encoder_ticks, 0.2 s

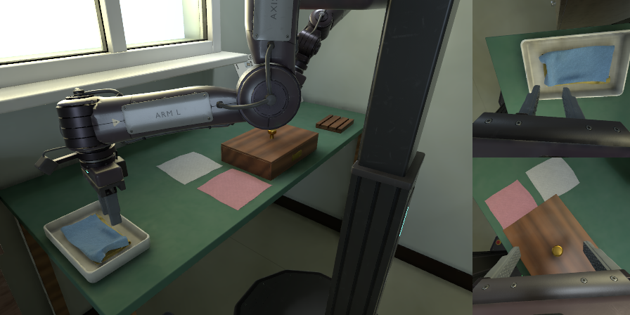R joints 11 80 -69 130 -17 -26 48, 274 -181 183, 27 38 -88, 82 -57 0, 110. L joints -8 5 38 90 -69 -82 107, 321 404 91, -3 1 -100, 97 -24 -4, 39. Torso joints 890. Base. Camera -196 668 482, 53 -72 -45, -81 -59 0
2175,2960,1262,3526,1859,1754,2597,110,1953,2103,2482,3067,1267,1115,3264,39,890,0,0,2048

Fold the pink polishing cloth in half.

2174,2960,1261,3526,1859,1754,2597,110,1950,2104,2482,3068,1267,1117,3263,39,890,0,0,2048
